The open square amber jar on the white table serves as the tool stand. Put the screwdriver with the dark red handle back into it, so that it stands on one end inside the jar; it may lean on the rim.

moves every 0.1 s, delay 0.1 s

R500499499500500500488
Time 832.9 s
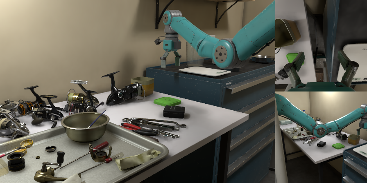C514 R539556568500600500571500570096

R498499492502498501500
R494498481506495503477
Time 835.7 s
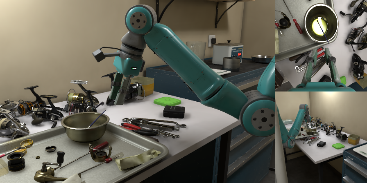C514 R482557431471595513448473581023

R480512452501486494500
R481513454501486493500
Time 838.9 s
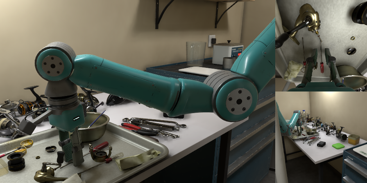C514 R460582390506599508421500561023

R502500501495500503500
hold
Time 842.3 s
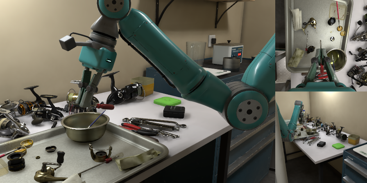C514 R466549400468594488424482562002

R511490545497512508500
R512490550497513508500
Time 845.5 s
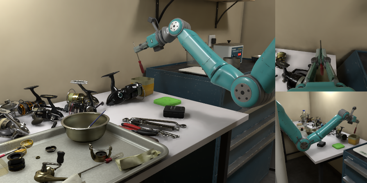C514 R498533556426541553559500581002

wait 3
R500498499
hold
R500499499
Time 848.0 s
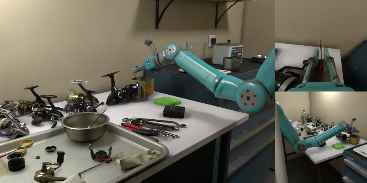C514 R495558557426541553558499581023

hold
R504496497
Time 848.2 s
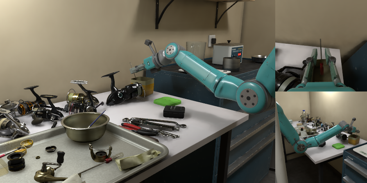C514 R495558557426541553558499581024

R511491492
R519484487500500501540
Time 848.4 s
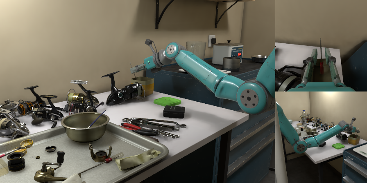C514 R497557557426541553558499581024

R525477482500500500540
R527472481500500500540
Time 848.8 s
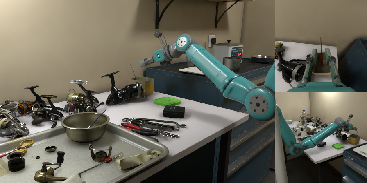C514 R507547549426541554559500581030

R516478489500500500540
R510486494500500500540
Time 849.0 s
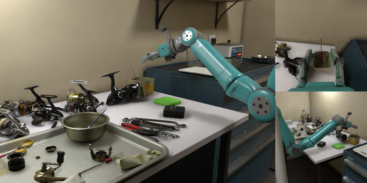C514 R512541546426541554559500581076

R504492497
R501497499
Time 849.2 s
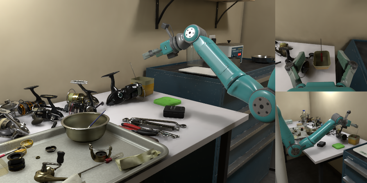C514 R513539545426541554559500581096

hold
hold
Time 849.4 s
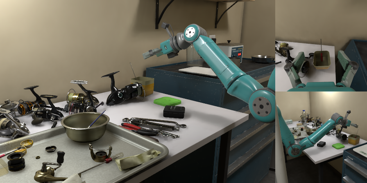C514 R513539545426541554559500581096

hold
hold
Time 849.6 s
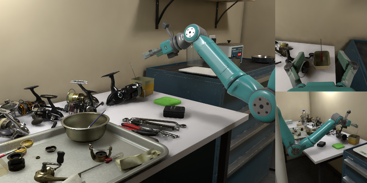C514 R513539545426541554559500581096

R501498500
hold
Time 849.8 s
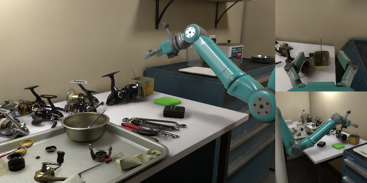C514 R513539545426541554559500581096

hold
hold
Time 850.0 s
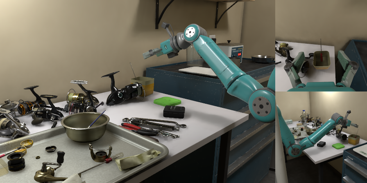C514 R513539545426541554559500581096

done
